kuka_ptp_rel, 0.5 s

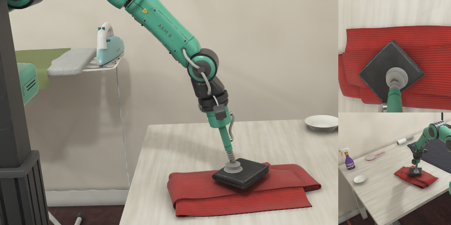R joints 95 54 18 66 0 28 -108, 7 -586 813, -2 -24 -97, -22 95 -23, 0. Torso joints 738. Camera -1166 -542 1377, 94 8 -33, 7 -100 -6

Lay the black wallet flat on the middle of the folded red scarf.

PTP_REL {A1 -0.03, A2 0.42, A3 0.22, A4 -0.14, A5 -0.43, A6 -0.68, A7 0.50}
